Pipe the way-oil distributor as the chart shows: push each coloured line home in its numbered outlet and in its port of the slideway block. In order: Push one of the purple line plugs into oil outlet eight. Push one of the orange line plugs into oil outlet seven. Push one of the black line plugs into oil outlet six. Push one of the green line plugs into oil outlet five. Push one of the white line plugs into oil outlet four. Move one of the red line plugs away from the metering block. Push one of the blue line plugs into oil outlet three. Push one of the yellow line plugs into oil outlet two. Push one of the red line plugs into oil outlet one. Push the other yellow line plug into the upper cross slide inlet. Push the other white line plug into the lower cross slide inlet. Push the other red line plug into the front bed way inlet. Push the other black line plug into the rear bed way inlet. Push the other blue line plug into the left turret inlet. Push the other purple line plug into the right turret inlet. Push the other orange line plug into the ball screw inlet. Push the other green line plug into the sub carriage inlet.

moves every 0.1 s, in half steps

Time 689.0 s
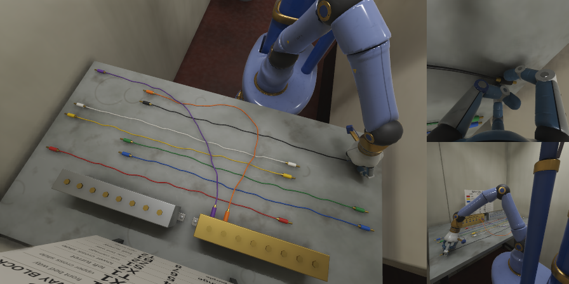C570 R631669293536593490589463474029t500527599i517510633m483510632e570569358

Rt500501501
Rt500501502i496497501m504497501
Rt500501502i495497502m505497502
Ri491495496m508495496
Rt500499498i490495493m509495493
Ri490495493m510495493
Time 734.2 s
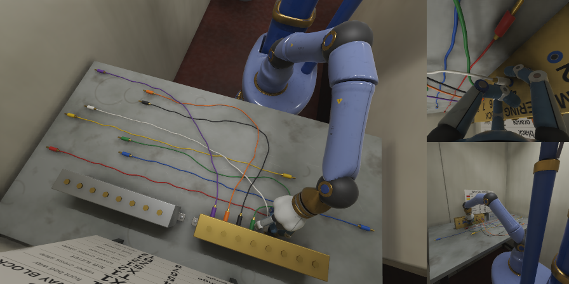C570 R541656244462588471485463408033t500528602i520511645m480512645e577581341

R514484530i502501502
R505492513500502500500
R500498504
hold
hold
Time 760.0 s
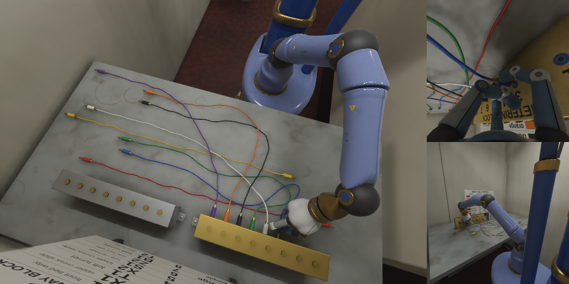C570 R550657243463589476483468407019t500527599i512503630m488504630e581585337

R498500495497498501500
R500498494
R503496493495500502500
R501498492495498502500
R499498491495498502500
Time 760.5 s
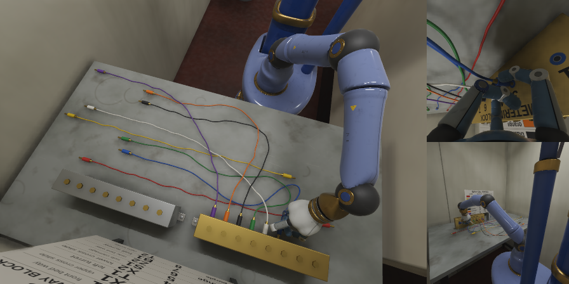C570 R551657241462588473484465408019t500527598i512503630m487502630e582585338

R497498492
R497500492
R497500492498500499500
hold
hold
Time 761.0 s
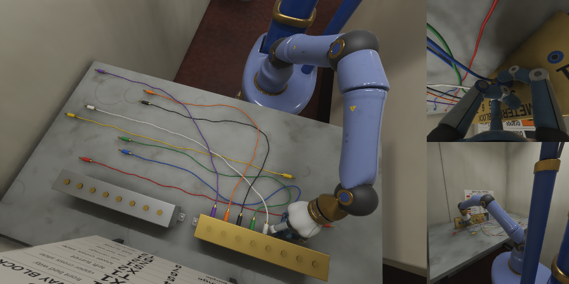C570 R550657240462588471485463408019t500527599i512502630m487502630e581585337

hold
Ri507504501m495503499
Ri509508506m492509506
Ri507511506m493512506
Rt500500501i506509505m494510505
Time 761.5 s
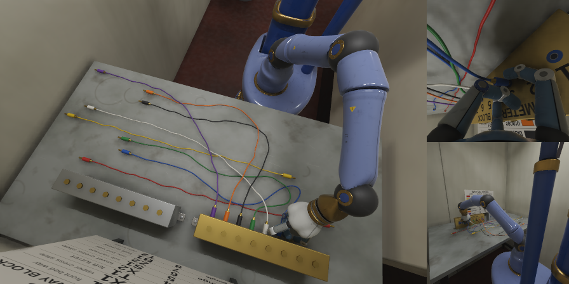C570 R550657239462588471485463409031t500527598i519510635m481510634e581585337

Ri499502503m501501503
Rt500501502i496497502m505496502
Rt500501502m505496502
Rt500501503i496497502m505497502
Ri498499502m502499502
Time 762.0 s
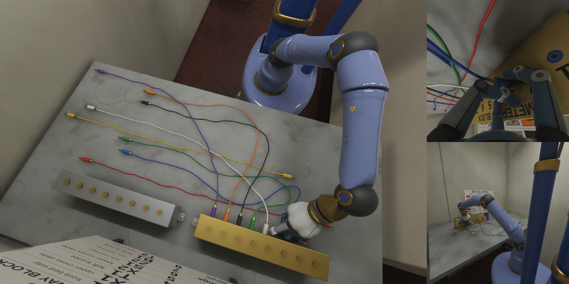C570 R550657239462588471485463409027t500528601i516509637m485509637e581585337

Ri499500503m501500503
Ri501500503m499501503
Rt500500498i502501503m498501503
R501498503t500500499i504502505m496502505
R509488521i504503505m496502505
R517480537t500500501i504503504m496502504
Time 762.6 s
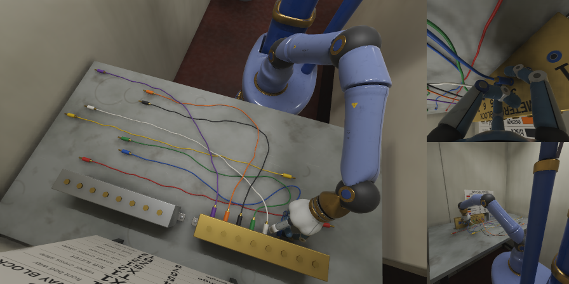C570 R551656242462588471485463409033t500529602i520511645m481511645e582583339

R515484532
R509492515502500501500m498501501
Ri501500501
hold
hold
Ri491495500m509495500
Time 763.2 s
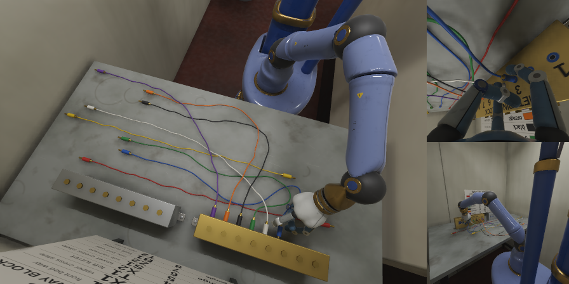C570 R553654245461588471485463408036t500529602i522512647m479512646e583580343

Ri484491494m515492495
Ri484491493m515491494
Ri484491491m516491492
Ri486492492m514492492
Ri486493492m514493492
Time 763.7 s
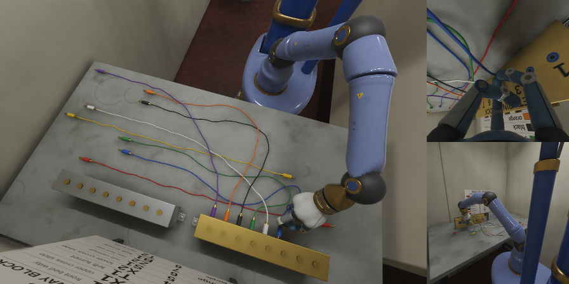C570 R553654245461588471485463408013t500529602i507503642m493502642e583580343

Ri485493490m516494489
R501500503t500500499m515495490
Rt500499498i485494490
Rm515495490
hold
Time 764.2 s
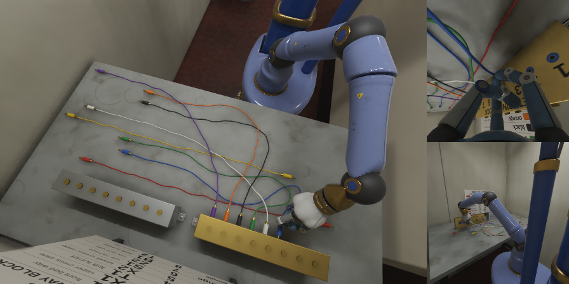C570 R553654245461588471485463408011t500528600i506500642m494499641e583580343

hold
R498498495t500500501i485494490m516495490
R496498488t500501502
R494500482m515496490
R493500482i486499492m514499491
R493500480i486501493m514501492
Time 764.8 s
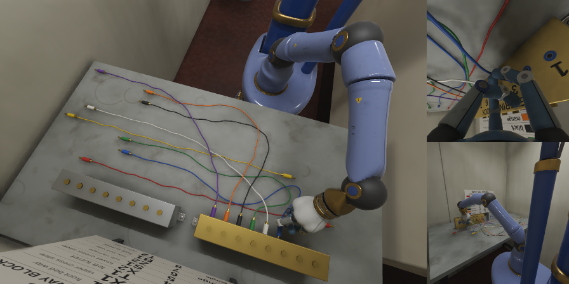C570 R552654243461588472485463408017t500529602i507493639m494492639e582582340

R492500477t500500499i488504495m513504494
R492500477t500499498i489506497m513506496
R492500477
R493502480
R493502482
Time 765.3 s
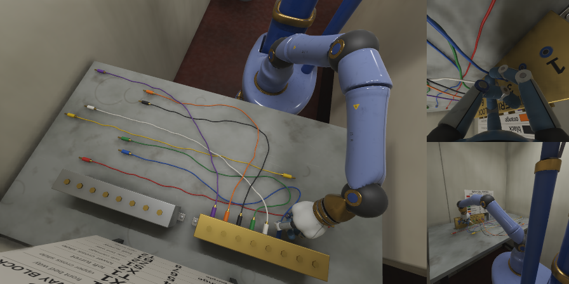C570 R551654240461588472484464408021t500528600i507488638m494487637e581585337

R494502482
hold
hold
R499502497t500489517i496512495m504513496
R502502510t500468530i502518494m497519495
